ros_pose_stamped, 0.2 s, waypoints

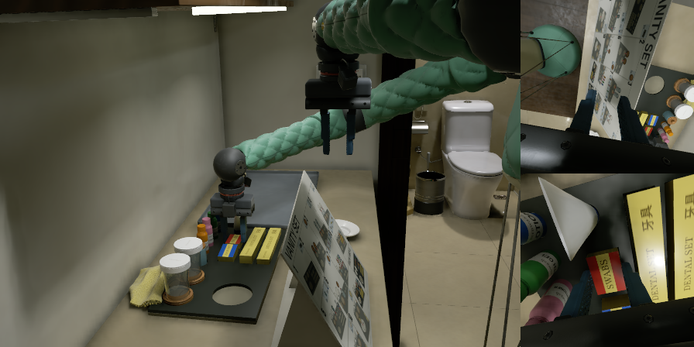R 774 -328 36, 0 -1 -100, -97 24 0, 39. L 568 55 381, 0 0 -100, 97 -24 -1, 30. Base. Camera 740 921 620, -3 -95 -31, -100 5 -4
right_pose: {position: {x: 0.7739, y: -0.3282, z: 0.0357}, orientation: {x: 0.615, y: -0.789, z: 0.003, w: 0.004}}
right_gripper: {position: 0.0390}
left_pose: {position: {x: 0.5681, y: 0.0548, z: 0.3813}, orientation: {x: -0.788, y: -0.615, z: 0.001, w: 0.003}}
left_gripper: {position: 0.0299}
base: {forward: 0.0000, left: 0.0000, turn_left: 0.000}

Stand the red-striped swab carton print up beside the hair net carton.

right_pose: {position: {x: 0.7743, y: -0.3283, z: 0.0355}, orientation: {x: 0.615, y: -0.788, z: 0.002, w: -0.002}}
right_gripper: {position: 0.0430}
left_pose: {position: {x: 0.5686, y: 0.0552, z: 0.3813}, orientation: {x: -0.788, y: -0.615, z: -0.004, w: 0.003}}
base: {forward: 0.0004, left: 0.0004, turn_left: 0.000}
